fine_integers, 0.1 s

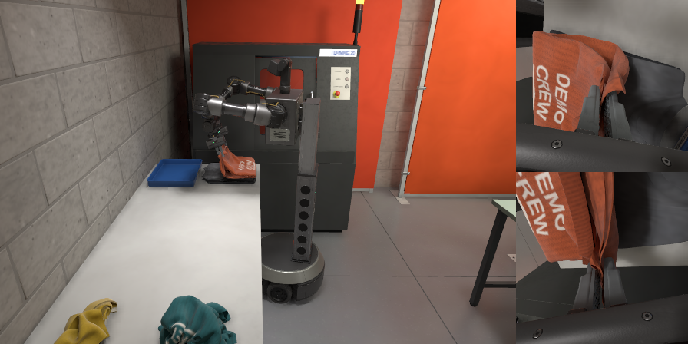R 467 -86 181, -33 -8 -94, 92 21 -33, 7. L 419 118 180, -33 -7 -94, 92 21 -34, 8. Base. Camera -252 2069 934, 20 -90 -39, -97 -22 1
46655,-8609,18059,-18080,-22714,3916,682,41928,11818,18022,-18059,-22670,3934,775,0,0,0

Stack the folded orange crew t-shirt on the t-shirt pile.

47468,-8329,16977,-17973,-22650,3973,493,42743,12171,16897,-18054,-22656,4091,554,1,0,0
